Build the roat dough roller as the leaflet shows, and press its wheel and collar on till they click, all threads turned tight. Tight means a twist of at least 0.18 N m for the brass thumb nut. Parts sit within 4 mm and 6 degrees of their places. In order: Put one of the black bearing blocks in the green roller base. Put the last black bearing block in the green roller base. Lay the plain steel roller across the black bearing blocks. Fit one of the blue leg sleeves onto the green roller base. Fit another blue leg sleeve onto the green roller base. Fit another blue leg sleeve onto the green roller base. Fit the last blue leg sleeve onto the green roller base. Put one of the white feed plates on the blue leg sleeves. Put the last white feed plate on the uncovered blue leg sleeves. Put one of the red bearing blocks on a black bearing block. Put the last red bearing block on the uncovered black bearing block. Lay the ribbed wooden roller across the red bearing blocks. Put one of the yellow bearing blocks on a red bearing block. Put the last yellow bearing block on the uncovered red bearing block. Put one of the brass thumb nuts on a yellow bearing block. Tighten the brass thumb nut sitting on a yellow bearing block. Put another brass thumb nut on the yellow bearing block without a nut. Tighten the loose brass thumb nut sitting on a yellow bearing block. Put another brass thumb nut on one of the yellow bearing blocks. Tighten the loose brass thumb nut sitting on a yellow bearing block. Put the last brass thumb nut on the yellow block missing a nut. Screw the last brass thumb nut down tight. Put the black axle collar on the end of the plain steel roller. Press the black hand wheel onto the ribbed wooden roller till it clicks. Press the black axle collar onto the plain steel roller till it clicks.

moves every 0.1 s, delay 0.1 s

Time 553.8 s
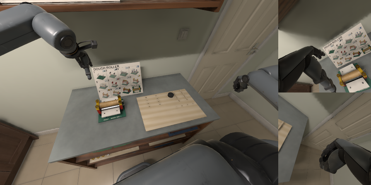C547 R665611360525597494527499596015t516531623i525563625m506563624r486543556e621567254 L434571355500600499538499407096t517513622i529394623m506393625r482393621e388532262 E478547

R500527500e499524500 L500527500e499523500
R500522500e500520500 L500521500e500520500
R499519500e500520500 L500519500e500520500
R499518500e500520500 L500518499e500520500
R500520500e500520500 L500520499e500520500
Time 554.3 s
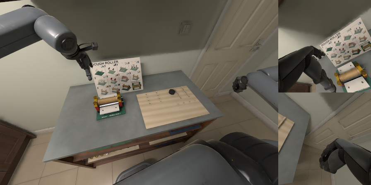C547 R665612360525597493527500596015t516531623i525563625m506563624r486543556e621567254 L434573355500600499538499407096t517513622i529394623m506393625r482393621e388533262 E478547

R500517500e500519500 L500517500e500519500
R500511499e500516500 L500511500e501515500
hold
hold
hold
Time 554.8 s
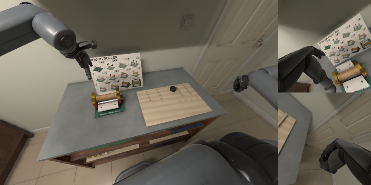C547 R665611359525597493527500596015t516531623i525563625m506563624r486543556e621567253 L434571355500600499538499407096t517513622i529394623m506393625r482393621e388532262 E478547

hold
hold
R493500501500500502500
R484499501499499504500
R469498502499499507500
